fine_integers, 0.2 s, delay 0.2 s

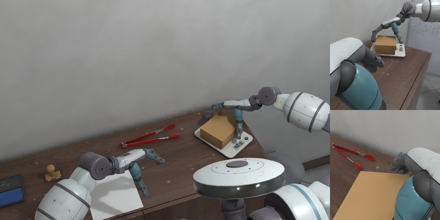R 738 -254 68, -24 55 -80, 91 42 2, 119, tips 21 -29 143, 30 145 143, 5 144 146. L 509 146 172, -29 -51 -81, -73 67 -16, 119, tips 21 14 152, 30 -130 154, 6 -130 155. Camera -472 427 1462, 69 -24 -68, -34 -94 -2
73844,-25389,6766,-13700,-21690,-4792,11900,2074,-2944,14256,2985,14550,14313,546,14394,14597,50920,14635,17233,9850,-24106,5150,11900,2137,1372,15187,2993,-12973,15355,585,-12996,15452

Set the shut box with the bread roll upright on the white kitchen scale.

74315,-26466,8684,-13704,-21690,-4793,11900,2118,-2852,14258,2987,14403,14462,538,14398,14627,50918,14636,17220,9850,-24104,5150,11900,2133,1348,15195,2994,-12955,15362,591,-13018,15450
